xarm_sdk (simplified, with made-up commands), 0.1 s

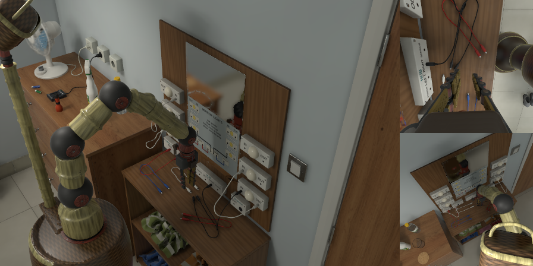R 530 -20 148, 0 3 -100, -100 -6 0, 30. Base. Camera -299 -1181 1513, 49 63 -60, 79 -62 0
arm.set_servo_cartesian([529.9, -20.2, 147.6, -179.8, 1.7, -86.8])
arm.set_gripper_position(190)
base.move(0.0, 0.0, 0.0)

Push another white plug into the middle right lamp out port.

arm.set_servo_cartesian([557.1, 20.6, 114.8, -180.5, -1.4, -92.0])
base.move(0.2, 0.0, 0.0)
